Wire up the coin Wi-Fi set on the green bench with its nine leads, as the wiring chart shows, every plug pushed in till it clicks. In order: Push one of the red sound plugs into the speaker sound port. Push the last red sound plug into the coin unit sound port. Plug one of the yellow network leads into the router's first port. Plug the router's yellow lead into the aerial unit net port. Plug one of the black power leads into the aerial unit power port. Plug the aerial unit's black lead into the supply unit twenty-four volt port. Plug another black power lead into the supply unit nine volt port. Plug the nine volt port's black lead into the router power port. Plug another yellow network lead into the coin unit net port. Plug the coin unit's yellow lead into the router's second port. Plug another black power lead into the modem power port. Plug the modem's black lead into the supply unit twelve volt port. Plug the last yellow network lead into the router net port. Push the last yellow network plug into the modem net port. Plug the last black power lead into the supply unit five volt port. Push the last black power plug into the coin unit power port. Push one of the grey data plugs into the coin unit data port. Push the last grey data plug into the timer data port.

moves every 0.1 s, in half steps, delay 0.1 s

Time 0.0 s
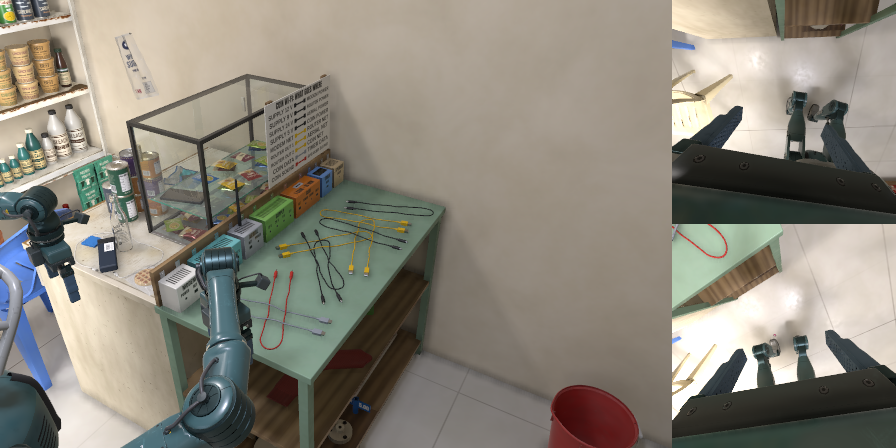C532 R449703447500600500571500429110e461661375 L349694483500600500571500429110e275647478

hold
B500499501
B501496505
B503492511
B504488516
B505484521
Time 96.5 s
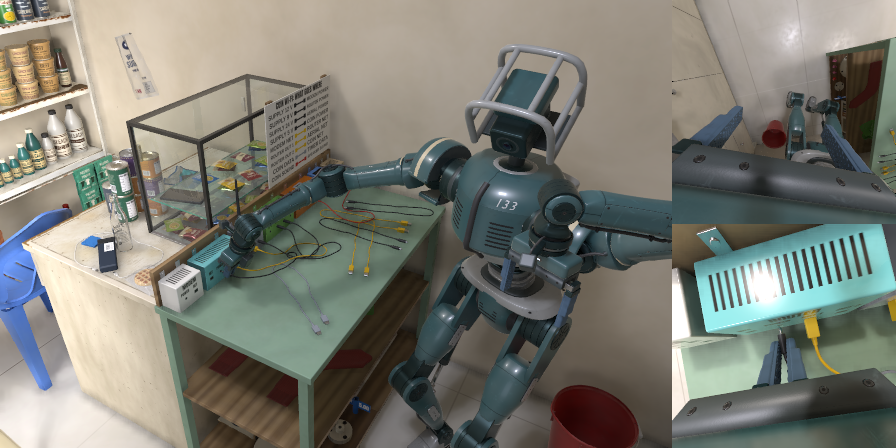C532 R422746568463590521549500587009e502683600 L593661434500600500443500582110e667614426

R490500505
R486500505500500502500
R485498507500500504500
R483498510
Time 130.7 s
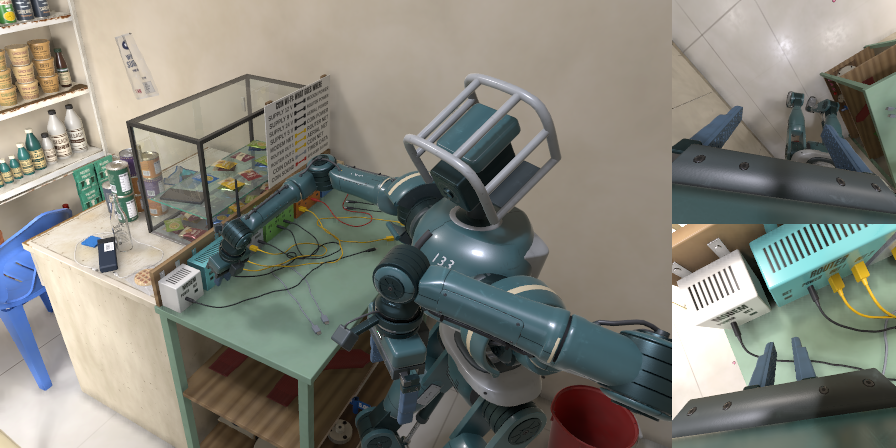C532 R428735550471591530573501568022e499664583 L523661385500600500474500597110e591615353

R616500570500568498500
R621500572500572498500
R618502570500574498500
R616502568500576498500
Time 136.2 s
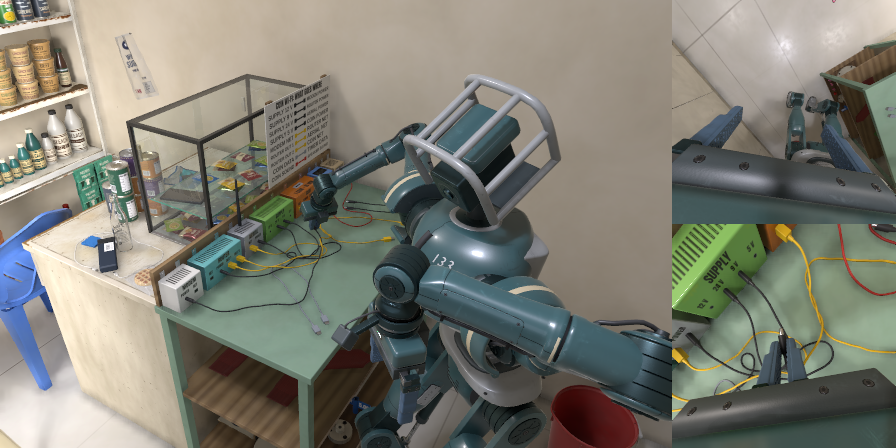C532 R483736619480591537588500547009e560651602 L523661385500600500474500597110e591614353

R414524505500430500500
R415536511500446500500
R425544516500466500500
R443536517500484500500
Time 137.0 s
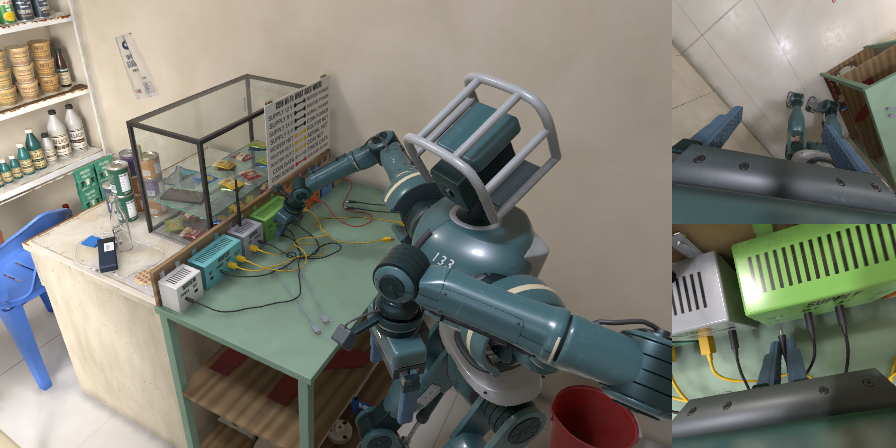C532 R455746624463590521550500587009e539657602 L523661385500600500474500597110e591614353

hold
hold
R498500502
R494500504
R490500505
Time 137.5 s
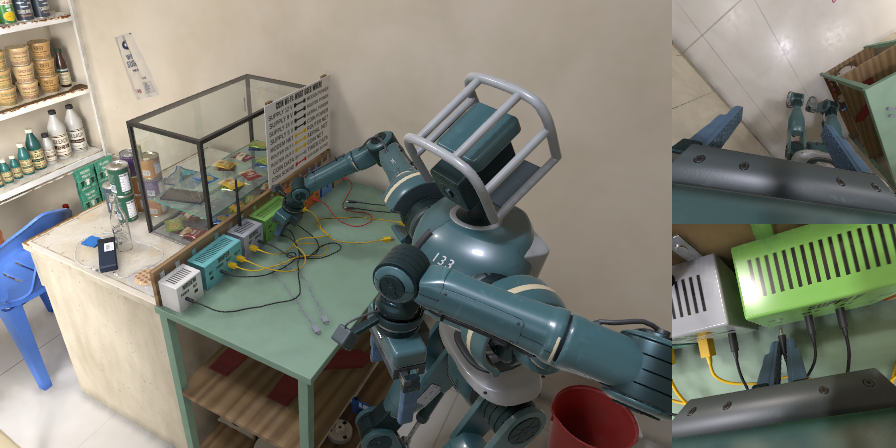C532 R455746625463590521550500587009e538658602 L523661385500600500474500597110e591614353

R488500505
R488500505
R489500507
R489498509500500502500
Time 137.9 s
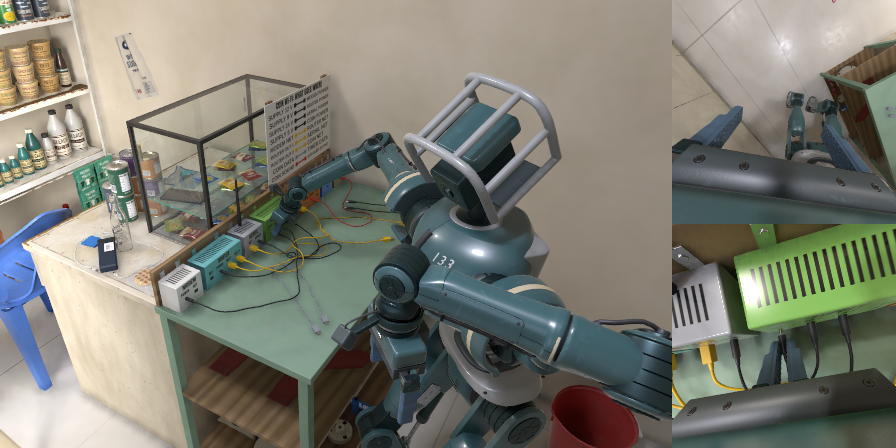C532 R453746625463591521550500587009e536658602 L523661385500600500474500597110e591614353

R487496509
R485496511502500504500
R481496512504500506500
R479494514
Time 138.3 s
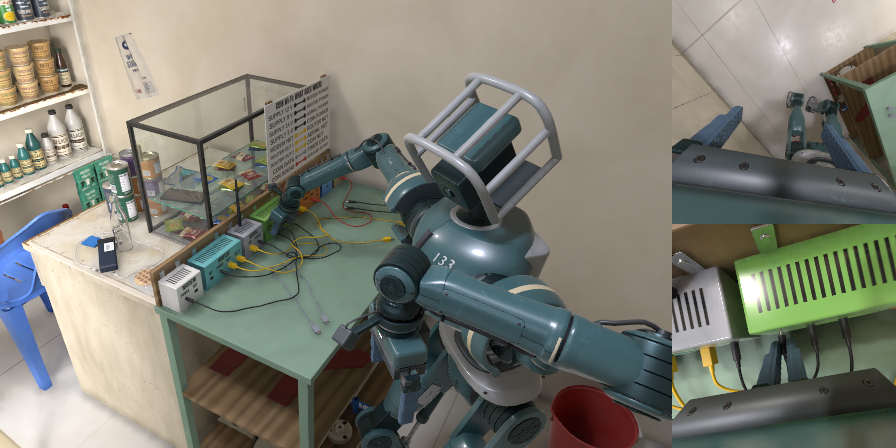C532 R452746626464591521550500587009e535659601 L523661385500600500474500597110e591614352

R477494514
R483492512
R483492512503502508500
hold
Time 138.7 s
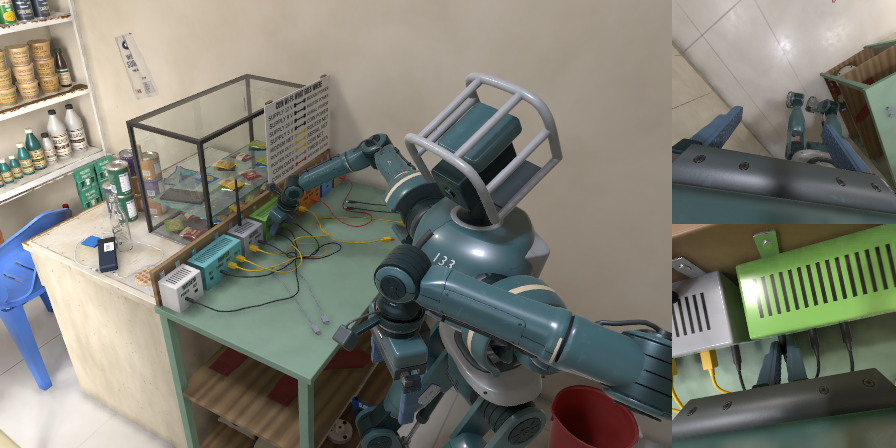C532 R451746626464591521550500587009e534659601 L523661385500600500474500597110e591614353

hold
R491496507502500504500
R498498502500500500513
R500500500
R500500500500500502500
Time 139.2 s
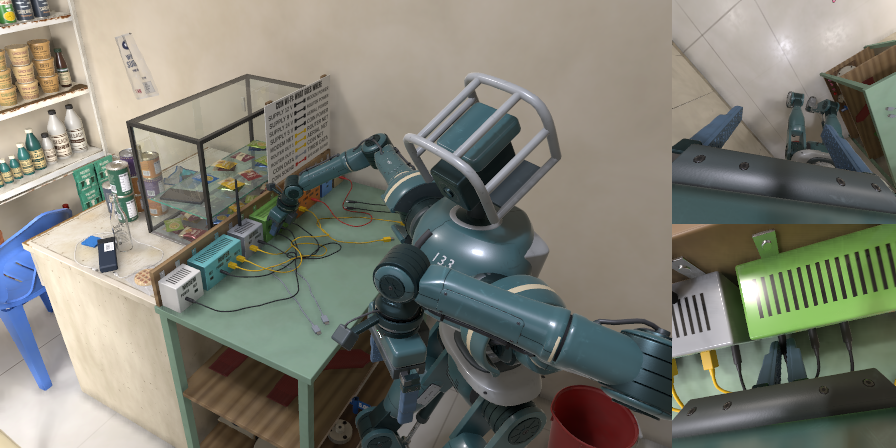C532 R451746626464591520550500587018e534659601 L523661385500600500474500597110e591614353

hold
R504496500500500500504
R517478492
R535460483
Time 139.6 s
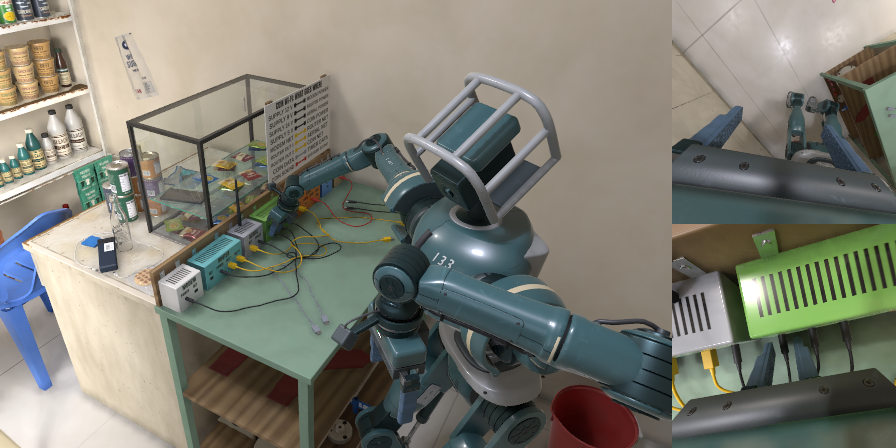C532 R452744626464591520550500587026e537658602 L523661385500600500474500597110e591614353

R558452469e579478509
R575456457e593478506
R577466457e586478501
R567480462500500500500e570476496
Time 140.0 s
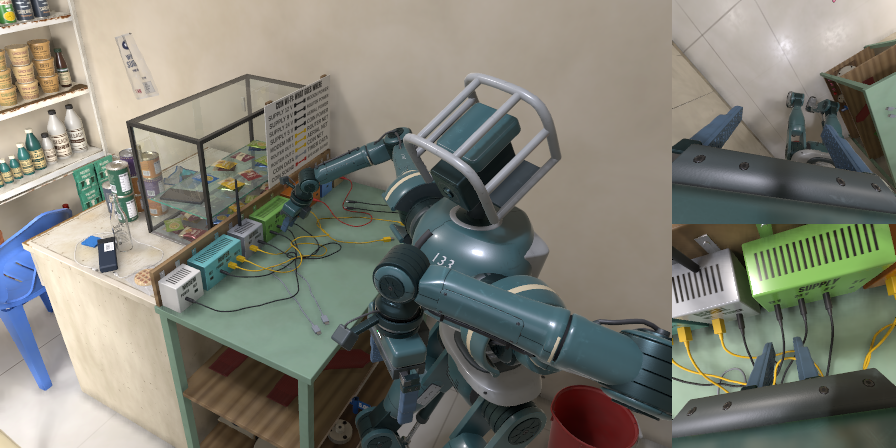C532 R467735618464591520550501587026e554653603 L523661385500600500474500597110e591614353

R540492476e536482495
R513498491e512496499
Re500500500
R498500502500500500500
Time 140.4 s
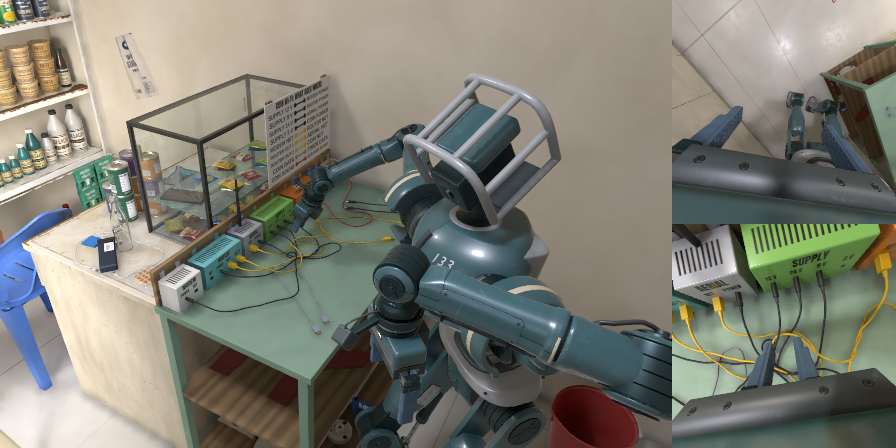C532 R472734615463591521550500587026e559651602 L523661385500600500474500597110e591614353

R502502500
hold
B499499501
B495496504
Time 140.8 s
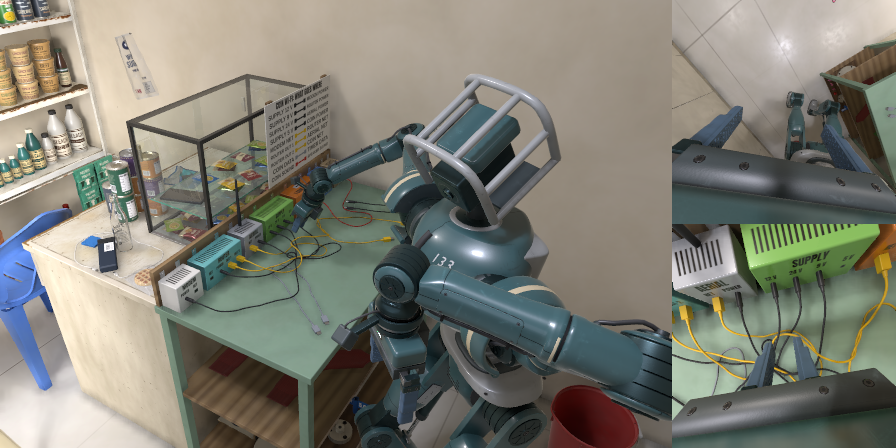C532 R472734615464591521550500587026e559651603 L523661385500600500474500596110e591614353

B488491510
B479485518
B470479525
B464473531
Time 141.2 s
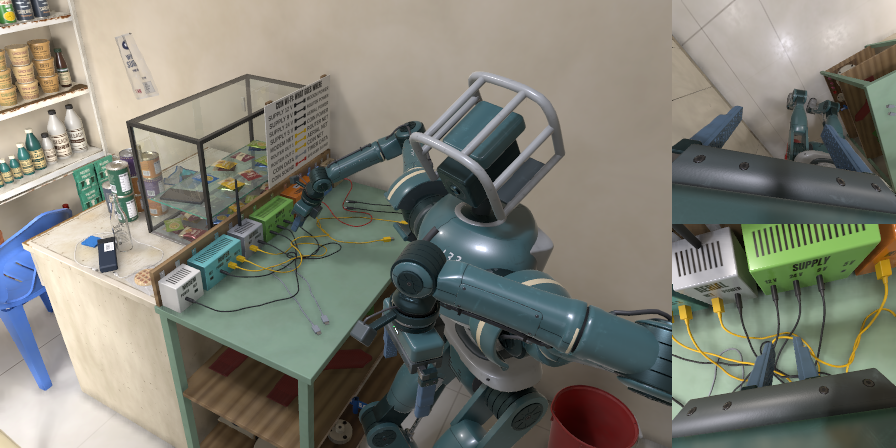C532 R471734617463591519545500589026e559651609 L534661390500600500469500595110e603614361

B458468536
B454465540
B452464541
B451463543
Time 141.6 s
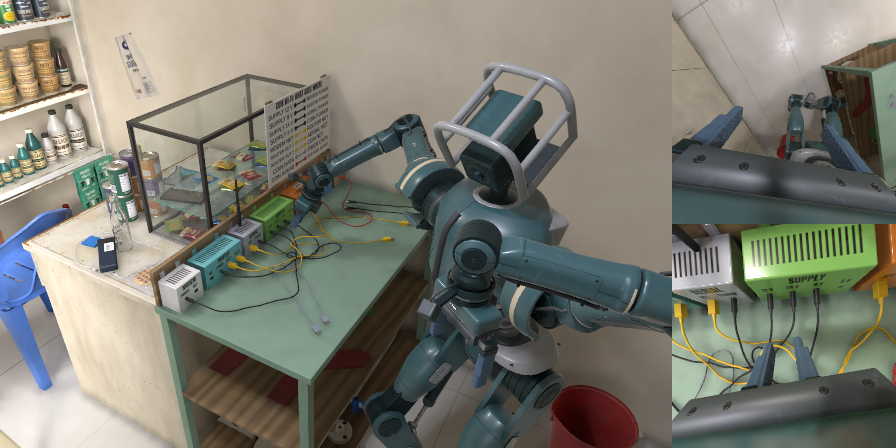C532 R470734623461591515536500593026e558651621 L555661403500600500460500592110e623615378

B452463543
B454464541
B458468536
B463473531
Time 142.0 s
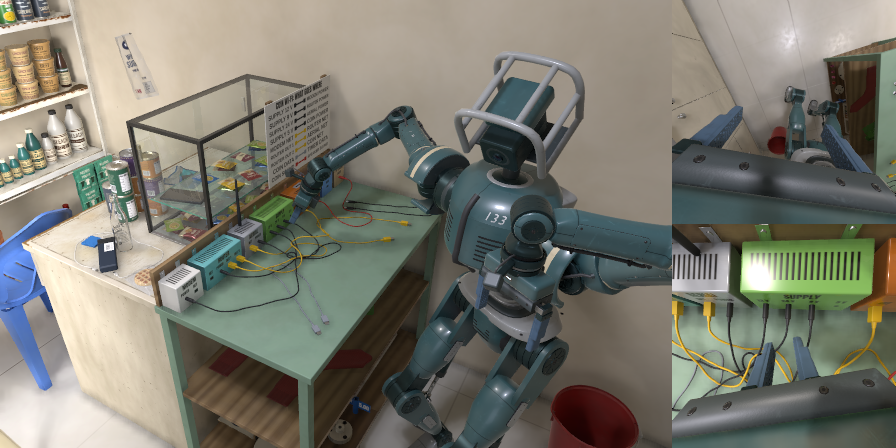C532 R467734630459591510523500597026e554651642 L581661424500600500448500585110e655615412

B470478526
B477483520
B486489513
hold
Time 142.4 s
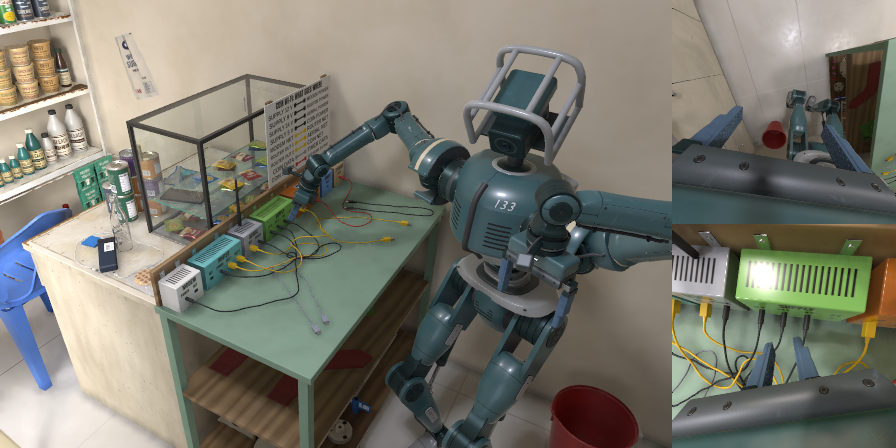C532 R465734633459591507517500599026e551651651 L592661435500600500442500582110e667615427

hold
hold
hold
hold
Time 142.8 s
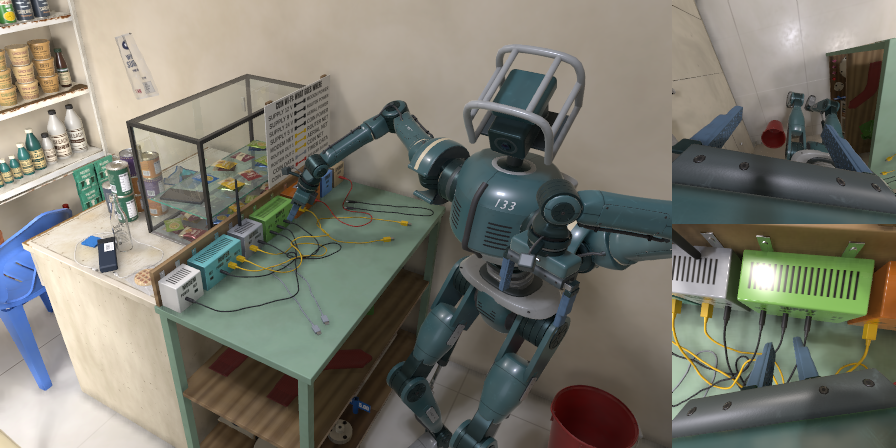C532 R465734632459591507517500599026e551651651 L592661434500600500442500582110e667614427

hold
hold
R526500496500476500500
R551502492500452500500
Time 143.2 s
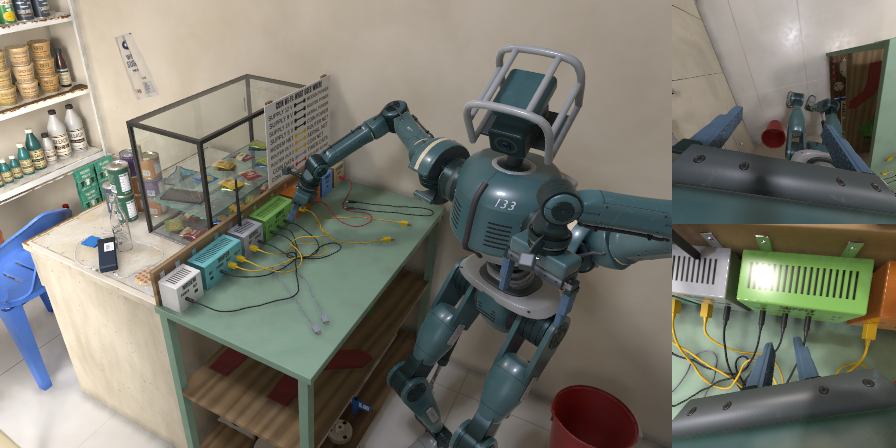C532 R467734632459591504510500599026e553650651 L592661434501600500442500582110e667614427

R563500491500438500500e561482509
R561500489500430500500e559492507
R555500489498428500500e551506506
R553502491498426498500e547520506
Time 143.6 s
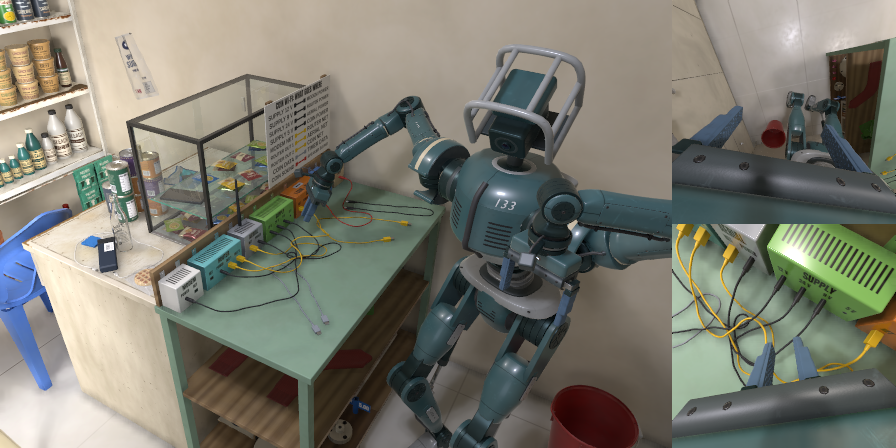C532 R479734630460591487469500595026e563648652 L592661435500600500442500582110e667615427

R551502492500426500500e541528505
R549502492500426500500e532532503
R549500492500426500500e522528502
R548500494500428500500e512524501
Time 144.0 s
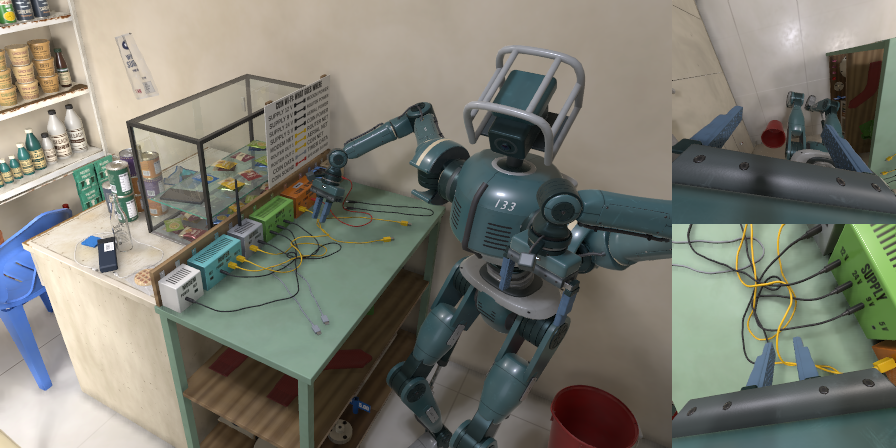C532 R491735628475591467420500560026e573654653 L592661435500600500442500582110e667615427

R548502496500428500500e508518501
R548502496500428500500e502518502
R548502498500426500500
R548502498500426500500
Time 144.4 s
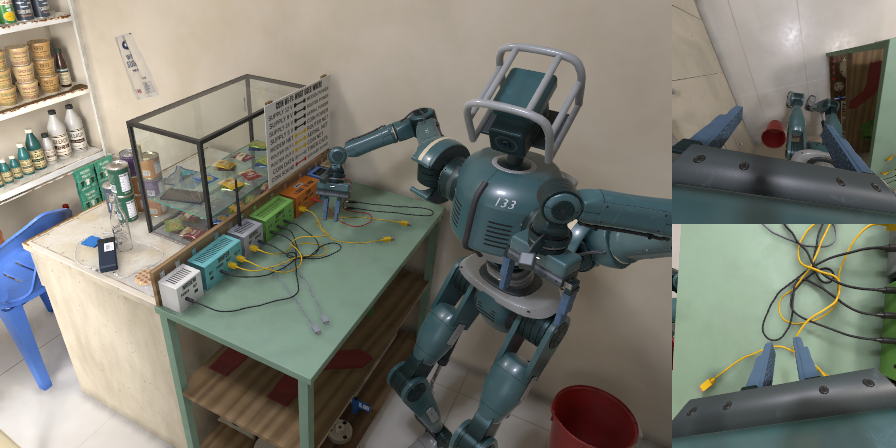C532 R500735627492591459402499517026e574657654 L592661435500600500442500582110e667614427

R546502498500428498500
R546502500500428498500
R546502502500428500500
R548502502500428500500
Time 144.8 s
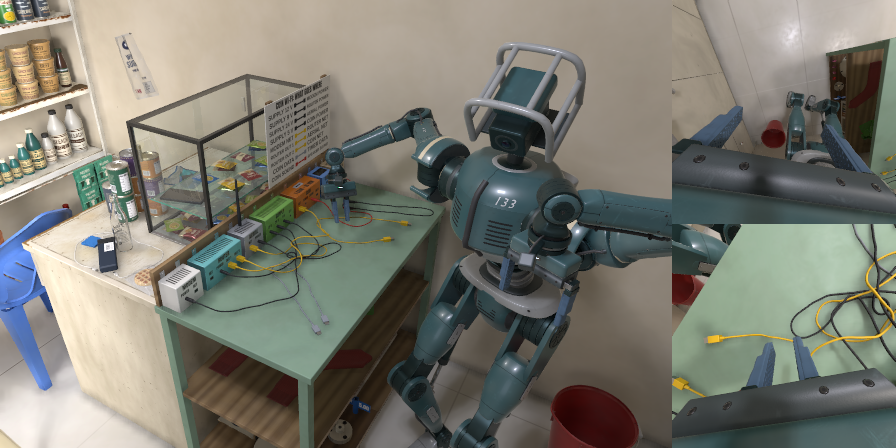C532 R511736627517591462409500458026e571657654 L592661435500600500442500582110e667614427

R548502502500428500500e492496499
R547502504500430500500e500496500
R547502504500430500500e502494500
R549502504500428500500
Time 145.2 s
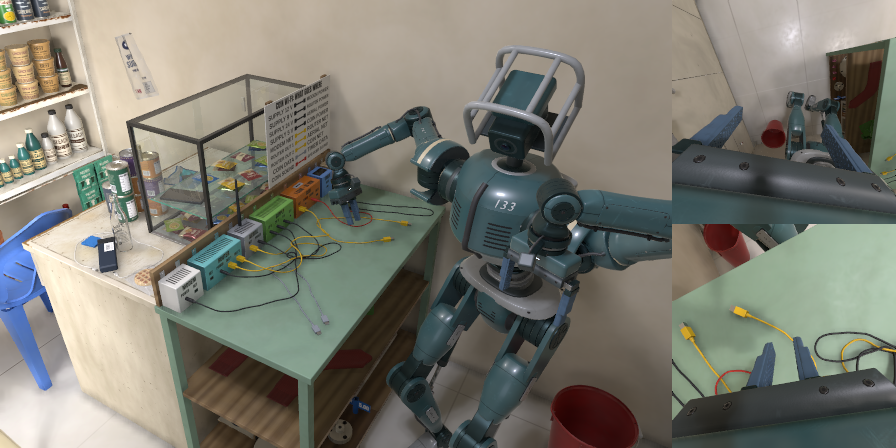C532 R520736627532591474438499422026e570656654 L592661434500600500442500582110e667615427

R551506506500428498500
R553504506500430498500
R557506505500430500500e518482498
R559508505500430500500e524484498
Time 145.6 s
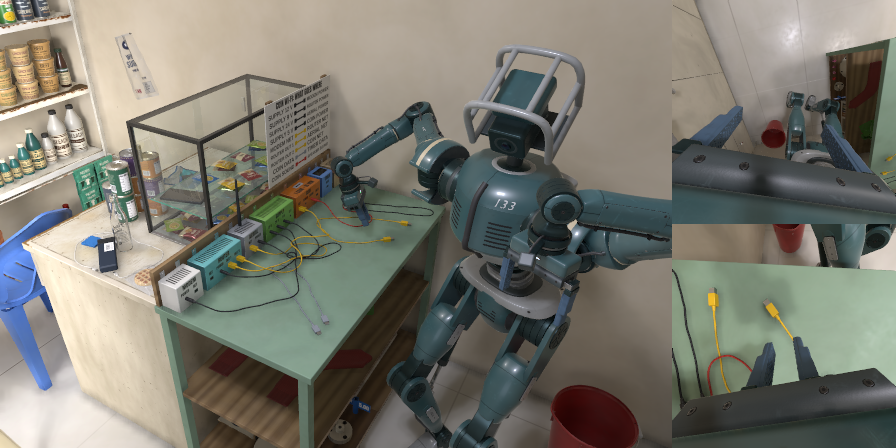C532 R533737628541591497494500400026e572651653 L592661435500600500442500582110e667614427

R558512503500444500500
R552514500500462498500
R534510499500478498500
R514506501
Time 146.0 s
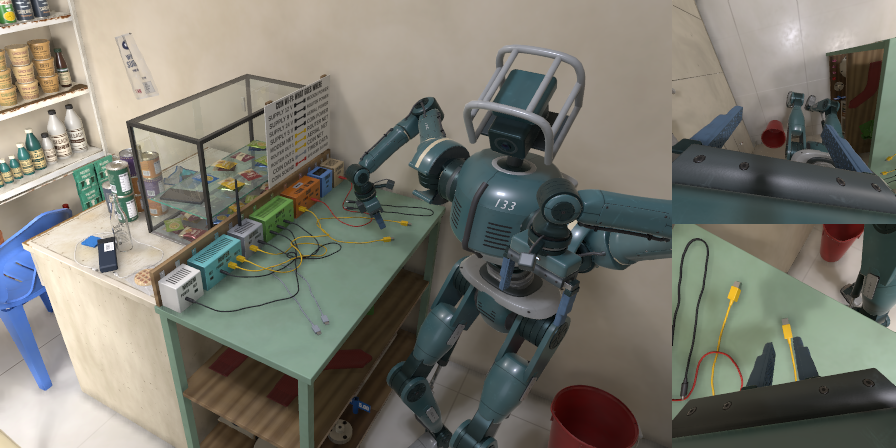C532 R544740629541591511525500403026e576648653 L592661435500600500442500582110e667615427

R504502502498498500500
R500500500
hold
hold
hold
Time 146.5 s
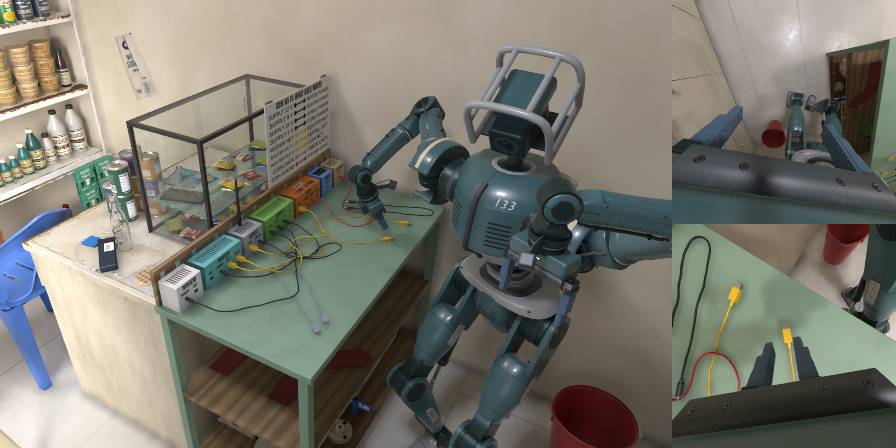C532 R544740629541591510526499404026e576648653 L592661435500600500442500582110e667615427

hold
R500500498
hold
R500500498
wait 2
R510524501502506500500
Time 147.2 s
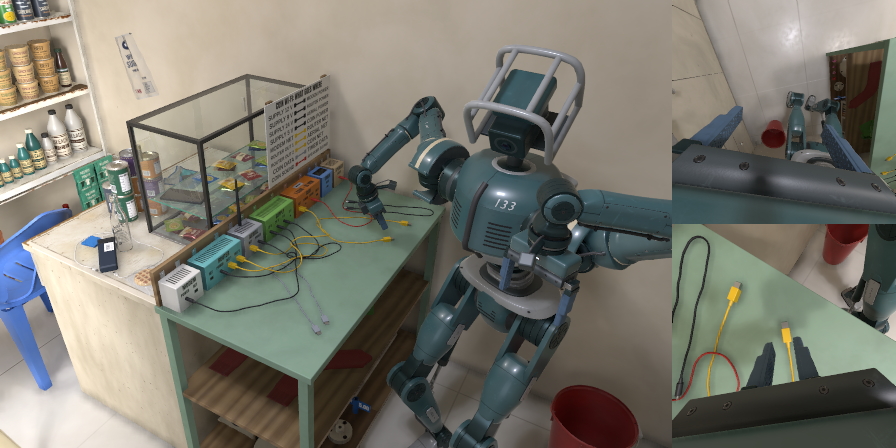C532 R544740628541591510526499404026e576648653 L592661435500600500442500582110e667615427

R520550500502510502500
R518558500e468504501
R512554501500504500500e460504501
R506542501e468512501
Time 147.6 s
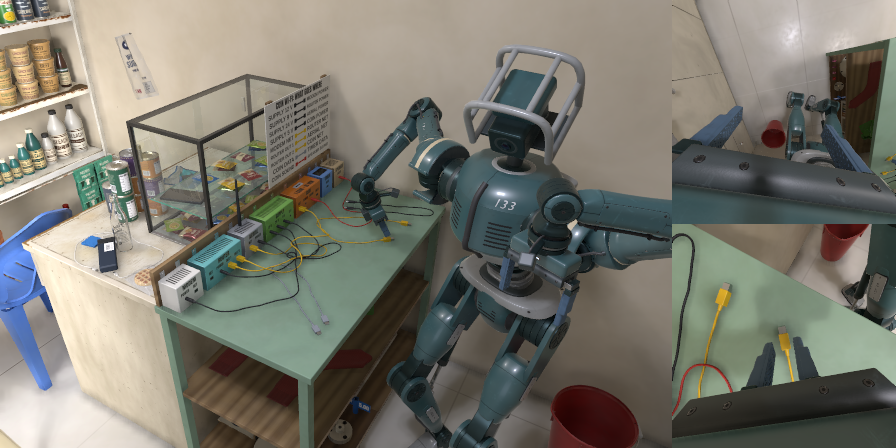C532 R548750629541591510522500402026e570649653 L592661435500600500442500582110e667614427

R502530500500500500473
R500514500
R500504500
hold
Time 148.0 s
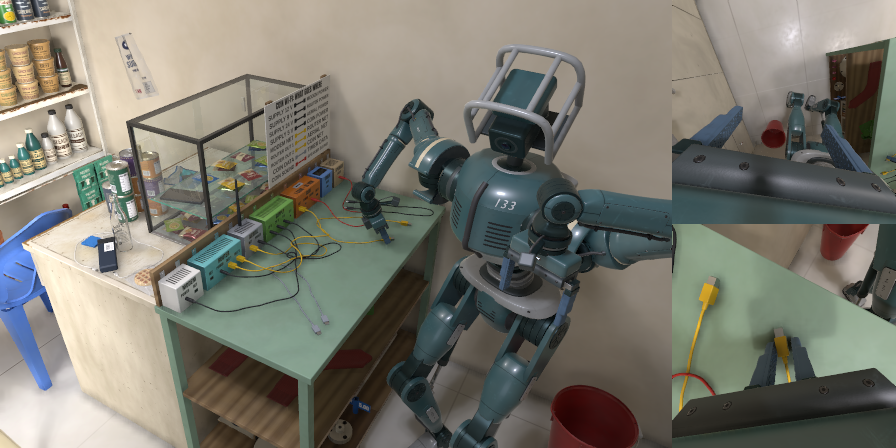C532 R548755628541591509521500402015e568651653 L592661434500600500442500582110e667614427

hold
hold
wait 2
R492478499500502502500
R481452490500506502500
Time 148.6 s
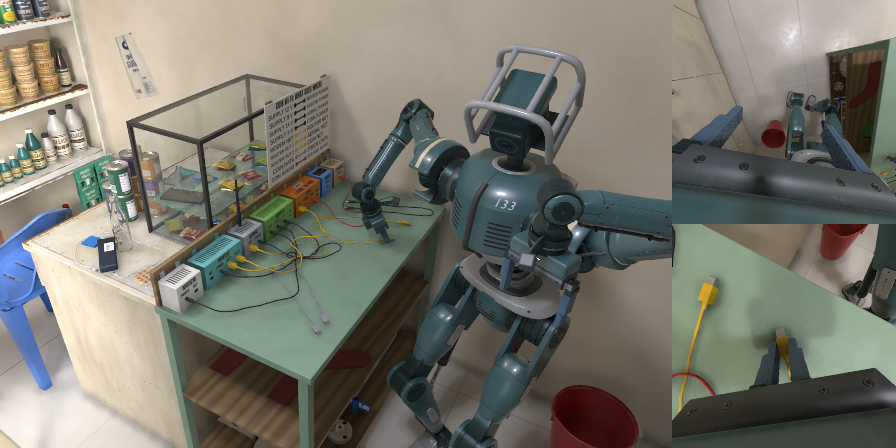C532 R548754628541591509521500402014e569650653 L592661434500600500442500582110e667615427

R459436467500524500500e508494499
R437440449502546498500e490518503
R422452438500562498500
R416464433500570500500
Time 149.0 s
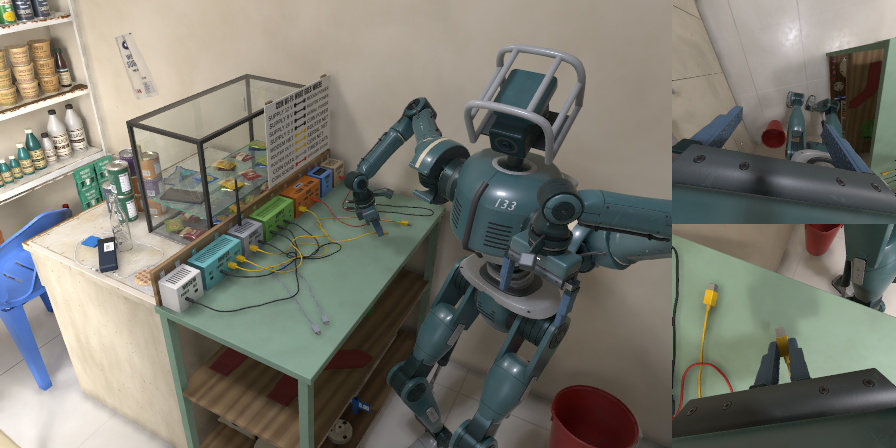C532 R540743622541591502503500400014e569650653 L592661434500600500442500582110e667615427

R418476433500574500500
R420482435500574502500e462522497
R423488440500574502500e470526497
R425492444500574502500
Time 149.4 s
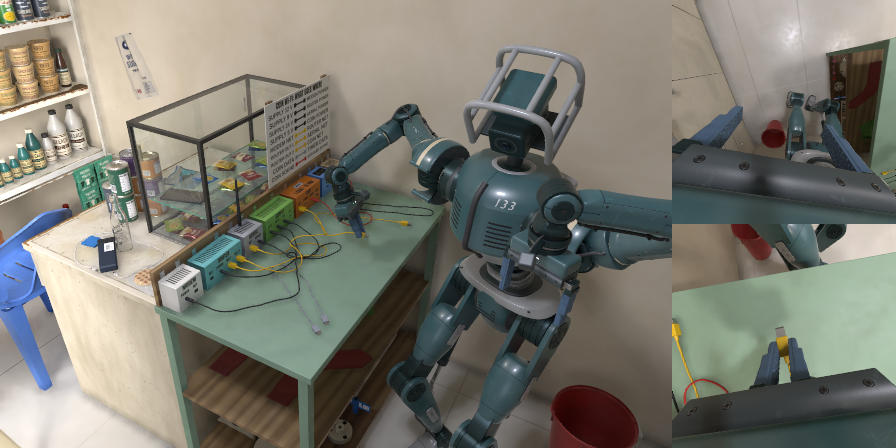C532 R522737608537591480452500412014e560655653 L592661435500600500442500582110e667614427

R427494446500574500500
R429494448500574500500
R431496450500574502500
R432498452500574502500
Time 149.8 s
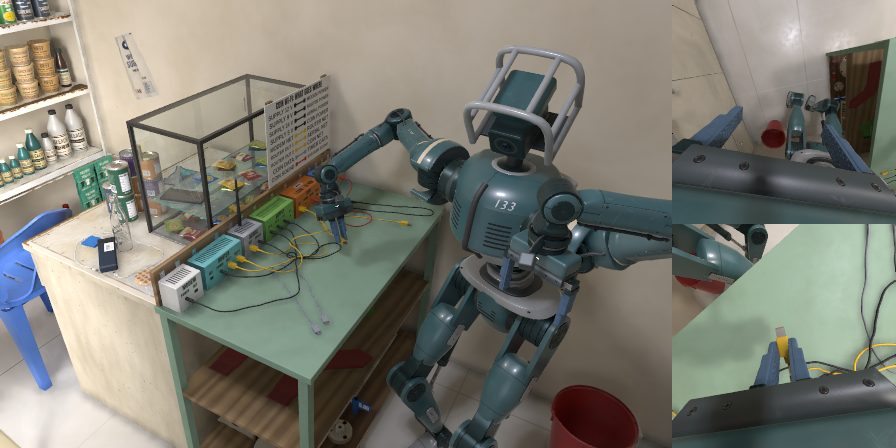C532 R504736595519591463410501457014e553658652 L592661435500600500442500582110e667615427

R432500454500574502500e478506496
R432500456500574502500
R432500458500576502500
R434500459500574500500
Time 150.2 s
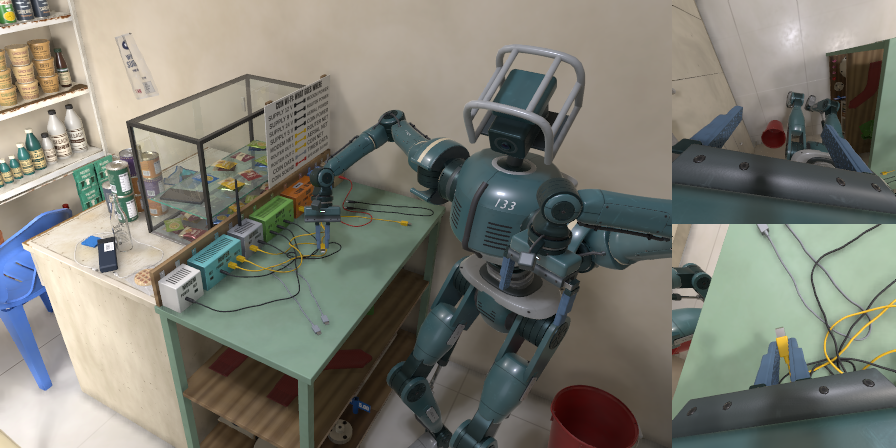C532 R489735585496591459401500510014e546658650 L592661435500600500442500582110e667615427

R432500458498574502500
R432500460498574502500
R430500460500576500500
R428500462500576500500
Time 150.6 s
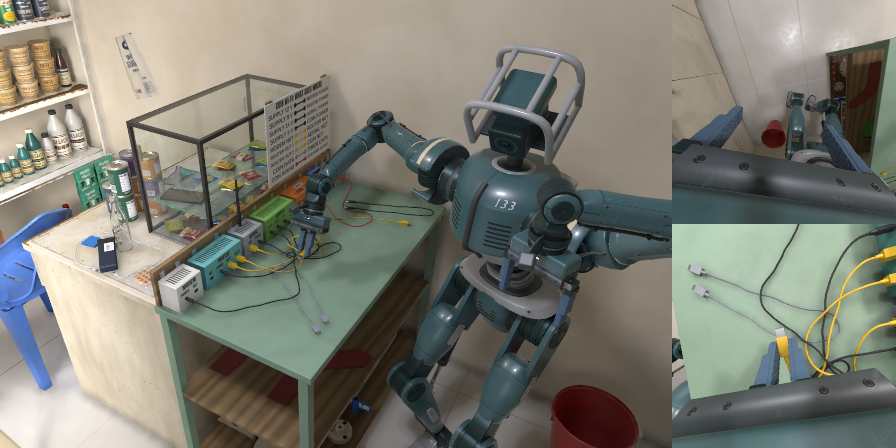C532 R476735578477591465416500555014e538658647 L592661435500600500442500582110e667615427

R428502462500576502500
R428502462500576502500
R426502460498576502500
R424502460498576502500e419512425
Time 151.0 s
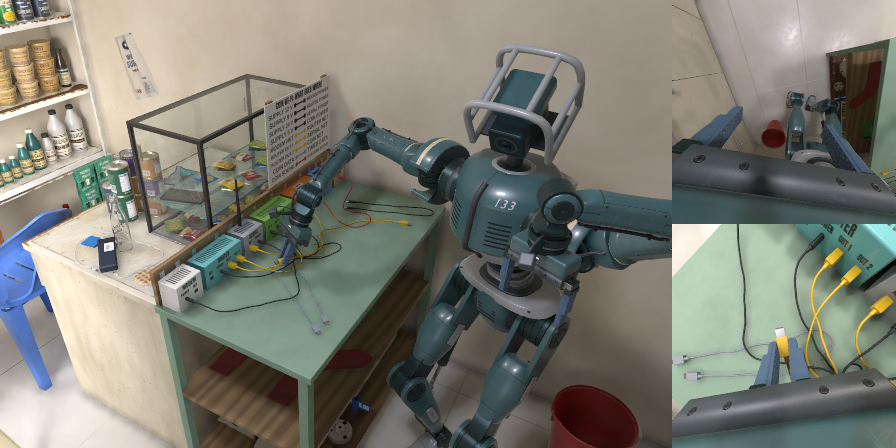C532 R459736568461591485464500593014e518662633 L592661435500600500442500582110e667615427

R422506459500574500500e418510407
R416506457500574500500e423508396
R410514454500572502500
R404518456500568502500
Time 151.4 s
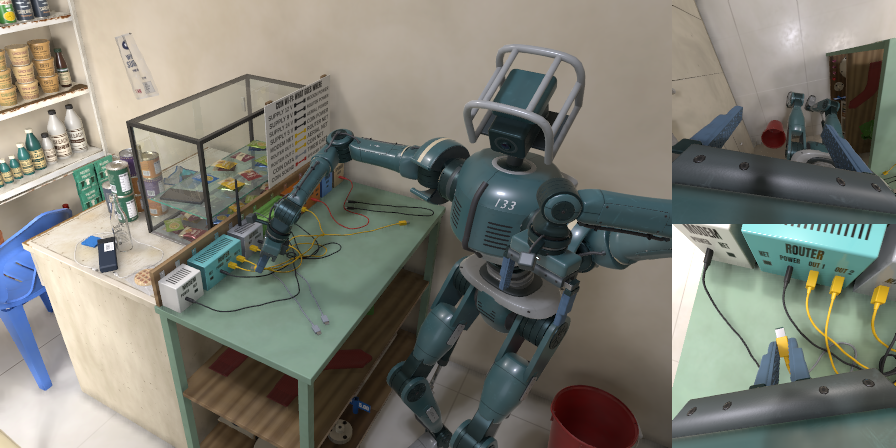C532 R444737561459591505511500599014e505664618 L592661435500600500442500582110e667615427

R412532475500552500500
R424542501498532500500
R441538515498514502500
R455524518
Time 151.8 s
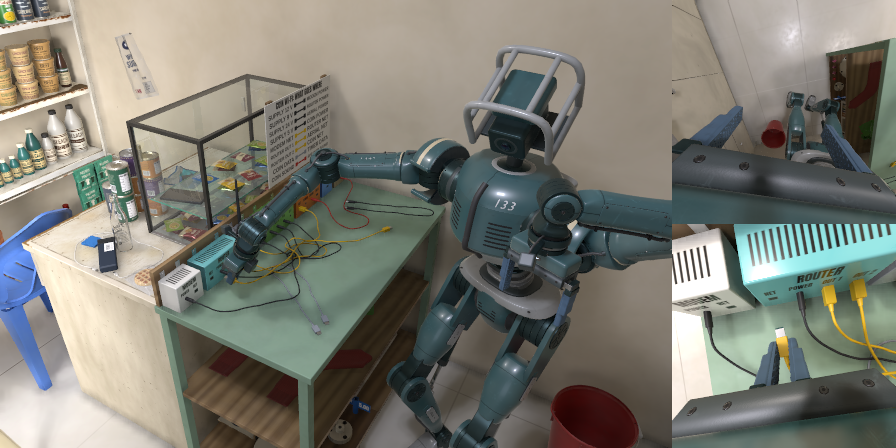C532 R424744556464591521549500587014e495671592 L592661434500600500442500582110e667615427

R473512514500500500500
R489506507
R496502502
hold
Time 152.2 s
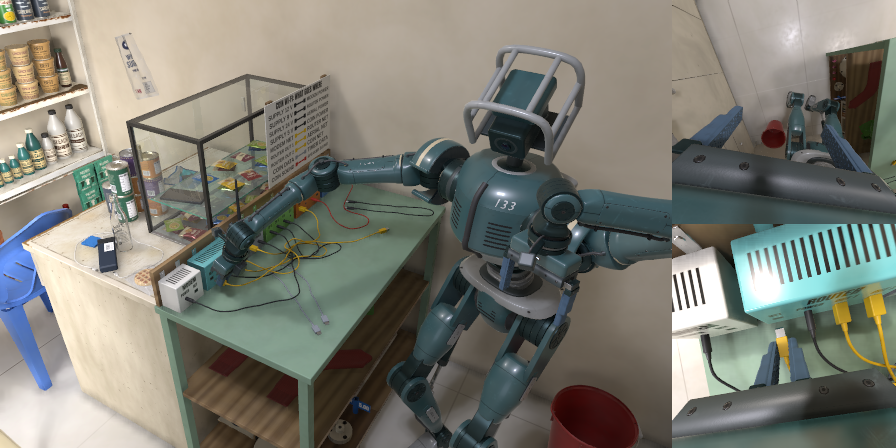C532 R419746558463591521550500587014e495672590 L592661435500600500442500582110e667615427

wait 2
R496500504
R493500507
R490500505
R490500505
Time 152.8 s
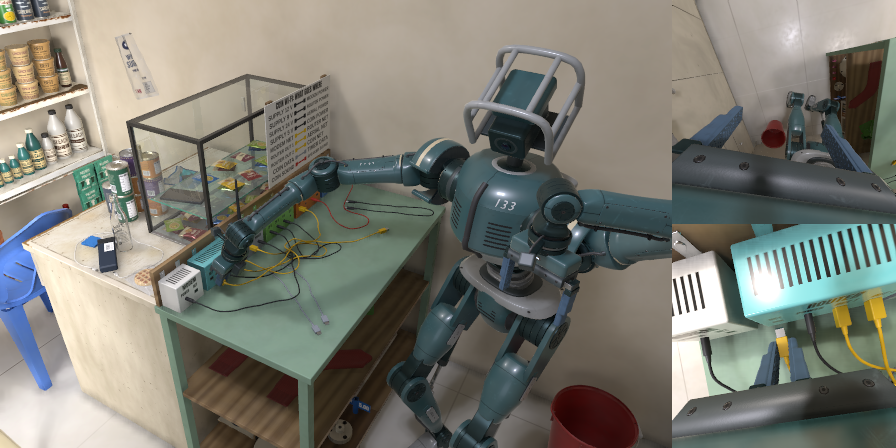C532 R417746559463591521550500587014e495673589 L592661435500600500442500582110e667615427

R490500505
R490500505
R491500507
R489500507500500502500
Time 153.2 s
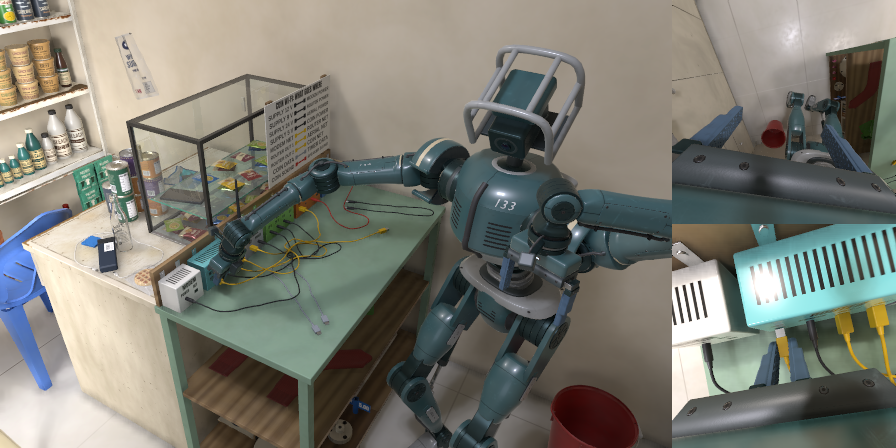C532 R416746560463591521550500587014e495673588 L592661435500600500442500582110e667615427

R487498507
R485496507502500504500
R485494507
R483494510
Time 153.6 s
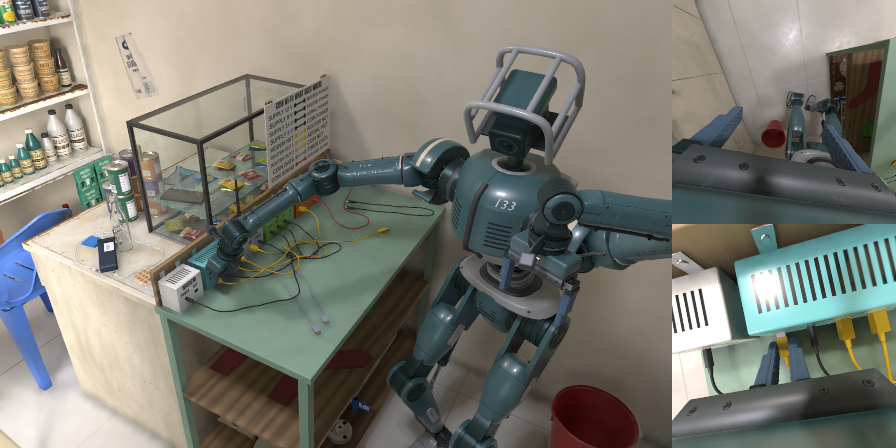C532 R414746561463591521550500587014e495673587 L592661435500600500442500582110e667615427

R479492512501500506500
R479492512503500508500
hold
hold
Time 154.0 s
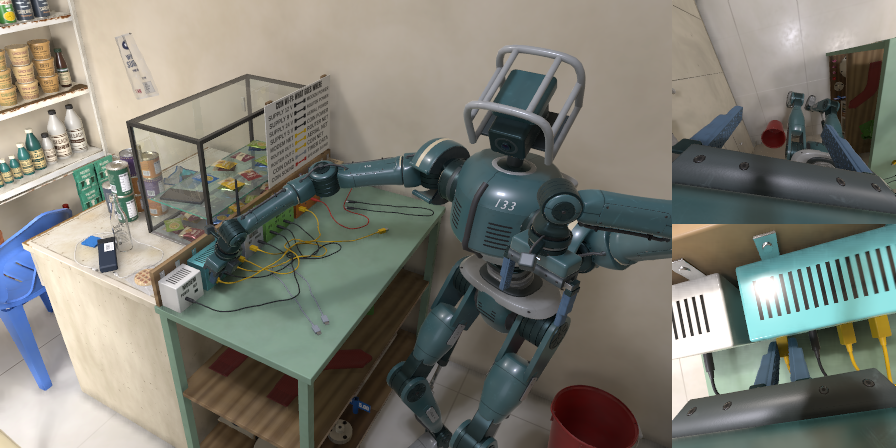C532 R413746561464591521550499587014e495674585 L592661434500600500442500582110e667615427

hold
R492496505500500504500
R498500502500500502513
R500500502500500500500
hold
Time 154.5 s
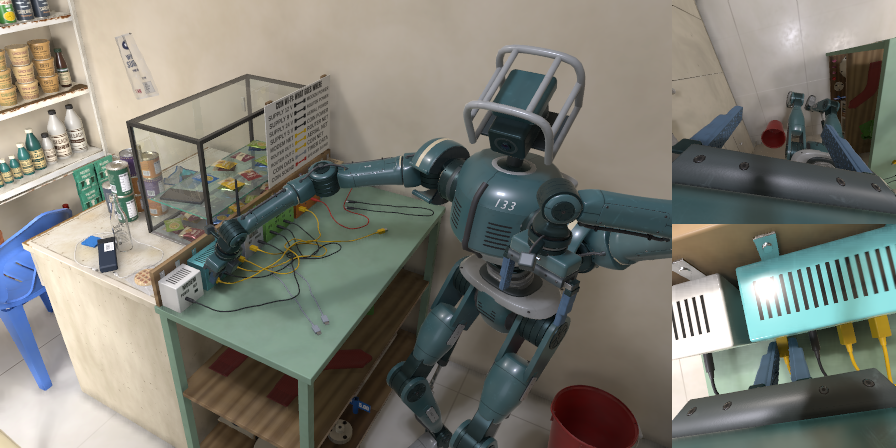C532 R413746562464591522550500587023e495674586 L592661435500600500442500582110e667615427

R500500498
R502496498
R517478490e500478520
R534458481
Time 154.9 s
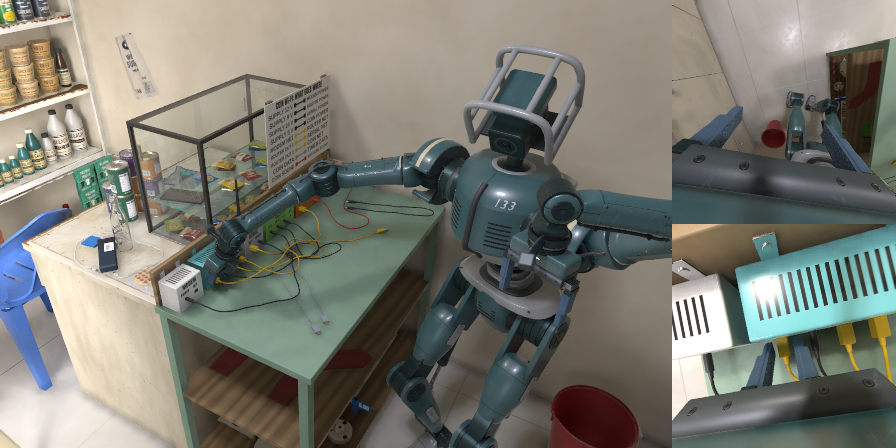C532 R414746561464591522550499587027e495672587 L592661435500600500442500582110e667615427

R559452467
R579456457500500500500
R580466455
R571478462498500500500
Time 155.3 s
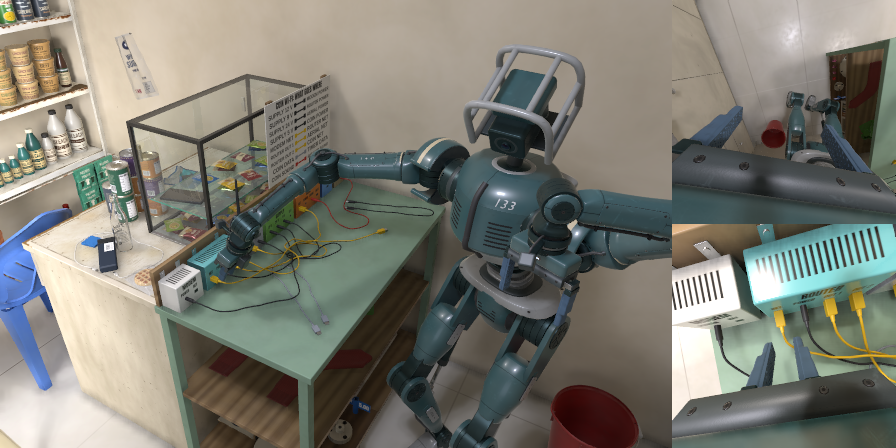C532 R425737555463591521550500587027e495667595 L592661435500600500442500582110e667615427

R542490476
R513498493500502500500
hold
hold
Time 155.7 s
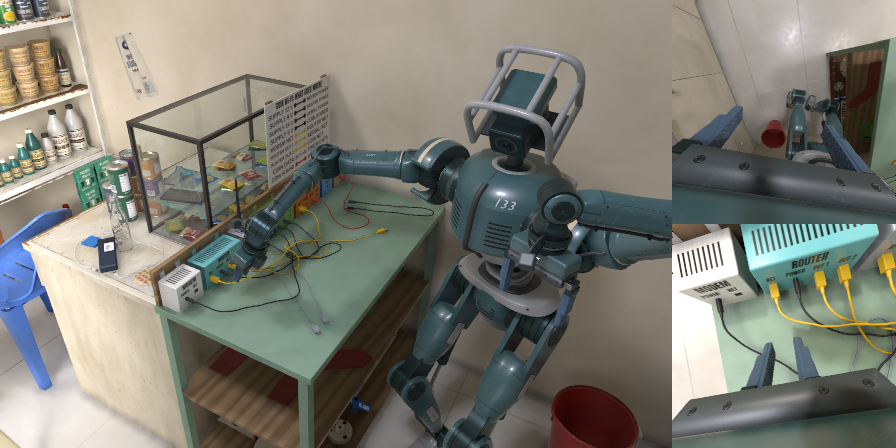C532 R434734549463590521550501587027e496666597 L592661435500600500442500582110e667615427

B501501499
B506504493
B515510481
B527518467
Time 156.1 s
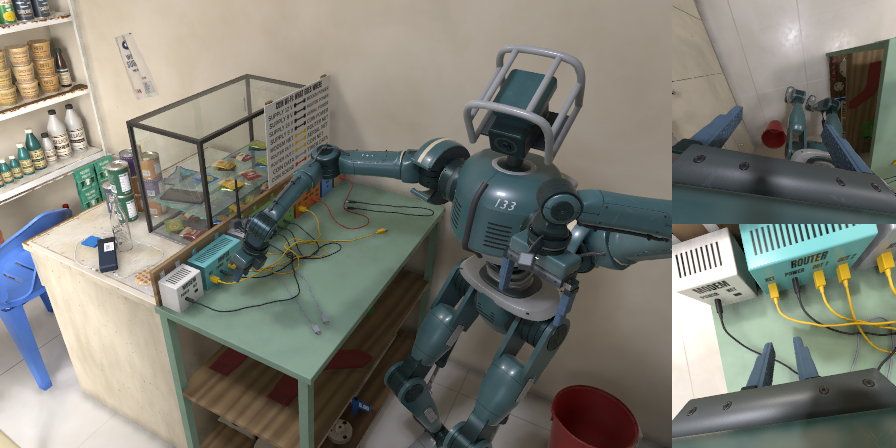C532 R434734550463590521551501586027e496666597 L591661434500600500443500582110e666615426

B536524455
B543528447
B547529443
B548530442
